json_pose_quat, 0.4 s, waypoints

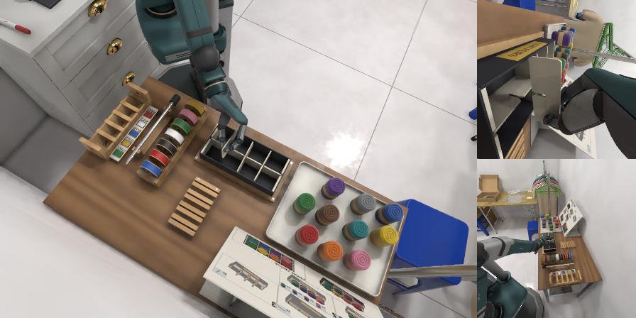R 52 617 896, 50 64 -58, -74 66 9, 0, tips 17 40 124, 21 53 125, 3 52 125. Base. Camera 193 927 1632, -20 -33 -92, -93 37 7
{"arm": {"position": [0.052, 0.617, 0.896], "rotation": [0.401, -0.344, 0.819, 0.223], "gripper": 0.000, "thumb": [0.017, 0.040, 0.124], "index": [0.021, 0.053, 0.125], "middle": [0.003, 0.052, 0.125]}, "base": [0.000, 0.000, 0.000]}

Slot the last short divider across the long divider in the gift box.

{"arm": {"position": [0.061, 0.622, 0.897], "rotation": [0.382, -0.333, 0.837, 0.206], "thumb": [0.016, 0.055, 0.118], "index": [0.020, 0.043, 0.121], "middle": [0.005, 0.046, 0.122]}}
